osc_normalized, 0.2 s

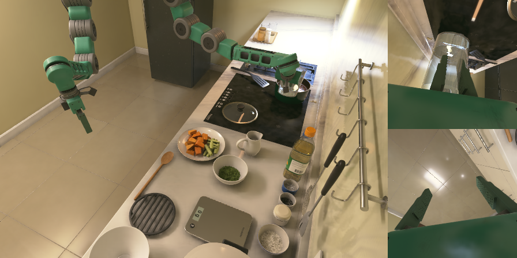R 519 -184 231, 3 10 -99, 87 49 7, 104. L 270 781 211, -50 38 -77, -60 -80 0, 22. Base. Camera 1364 188 921, -74 7 -67, 9 100 1

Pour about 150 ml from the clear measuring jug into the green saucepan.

[0.000, 0.000, 0.000, 0.000, 0.000, 0.000, -1.00, -0.022, 0.037, 0.003, -0.083, -0.115, 0.045, 1.00, 0.000, 0.000, 0.000]
